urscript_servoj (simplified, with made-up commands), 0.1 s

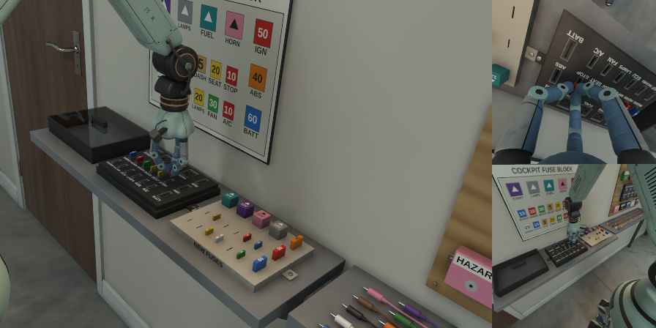R joints 17 27 108 3 38 -93, 440 -138 71, 0 -1 -100, 27 96 -1, 0, tips 0 -9 145, 5 6 144, -5 6 144. Torso joints 284. Base. Camera -297 -698 552, 80 40 -44, 49 -86 11
servoj([0.2917, 0.4655, 1.8870, 0.0492, 0.6650, -1.6237])
rq_move(254)
set_thumb([0.000, -0.009, 0.145])
set_index([0.005, 0.006, 0.144])
set_middle([-0.005, 0.006, 0.144])
set_torso([0.284])
set_base([0.000, 0.000, 0.0000])

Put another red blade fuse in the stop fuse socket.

servoj([0.2687, 0.4755, 1.8864, 0.0551, 0.6560, -1.6067])
rq_move(209)
set_thumb([0.000, 0.015, 0.129])
set_index([-0.020, -0.012, 0.121])
set_middle([0.020, -0.011, 0.122])
